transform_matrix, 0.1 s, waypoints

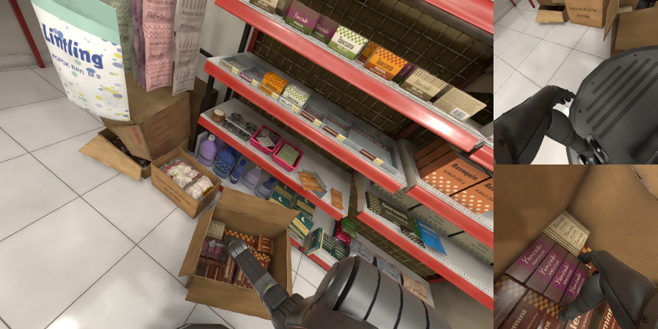R 330 -413 134, -15 19 -97, 59 -77 -24, 96, tips 15 -11 123, 24 104 125, 7 104 125, -10 40 66, -21 39 60. L 170 131 304, -35 -13 -93, -91 28 31, 96, tips 15 12 123, 21 -106 124, 4 -106 125, -13 -107 122, -28 -104 102. Base. Head -48 29. Camera 285 -68 1050, 30 -65 -69, -66 -67 34
right matrix: 0.793 0.591 -0.145 0.330 0.609 -0.770 0.193 -0.413 0.002 -0.241 -0.970 0.134; gripper: 0.096; thumb: 0.015 -0.011 0.123; index: 0.024 0.104 0.125; middle: 0.007 0.104 0.125; ring: -0.010 0.040 0.066; little: -0.021 0.039 0.060
left matrix: -0.224 -0.908 -0.353 0.170 -0.950 0.285 -0.130 0.131 0.218 0.306 -0.927 0.304; gripper: 0.096; thumb: 0.015 0.012 0.123; index: 0.021 -0.106 0.124; middle: 0.004 -0.106 0.125; ring: -0.013 -0.107 0.122; little: -0.028 -0.104 0.102
base: 0.000 0.000 0.000
head: -0.839 0.498

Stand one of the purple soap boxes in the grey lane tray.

right matrix: 0.799 0.582 -0.149 0.330 0.601 -0.777 0.186 -0.413 -0.007 -0.238 -0.971 0.134; gripper: 0.091; thumb: 0.015 -0.003 0.125; index: 0.023 0.099 0.126; middle: 0.007 0.102 0.125
left matrix: -0.224 -0.908 -0.354 0.170 -0.950 0.285 -0.129 0.131 0.218 0.307 -0.926 0.304
base: 0.000 0.000 0.001
head: -0.834 0.501
